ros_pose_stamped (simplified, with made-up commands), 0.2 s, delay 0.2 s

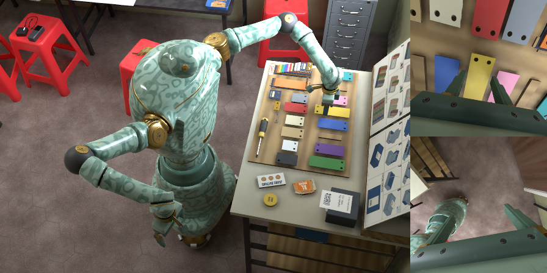R 317 -474 228, 0 0 -100, 0 -100 0, 110. L 533 403 40, 0 0 -100, -29 96 0, 56. Base. Camera 871 -901 1701, -36 45 -82, 85 51 -9
right_pose: {position: {x: 0.3170, y: -0.4736, z: 0.2282}, orientation: {x: 1.000, y: 0.000, z: 0.000, w: 0.000}}
right_gripper: {position: 0.1100}
left_pose: {position: {x: 0.5326, y: 0.4026, z: 0.0398}, orientation: {x: -0.148, y: 0.989, z: 0.001, w: 0.001}}
left_gripper: {position: 0.0558}
base: {forward: 0.0000, left: 0.0000, turn_left: 0.000}

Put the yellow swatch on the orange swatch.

right_pose: {position: {x: 0.3171, y: -0.4737, z: 0.2281}, orientation: {x: 1.000, y: 0.000, z: 0.000, w: 0.000}}
left_pose: {position: {x: 0.5331, y: 0.4026, z: 0.0285}, orientation: {x: -0.148, y: 0.989, z: 0.001, w: 0.001}}
left_gripper: {position: 0.0552}
base: {forward: 0.0000, left: -0.0001, turn_left: 0.000}
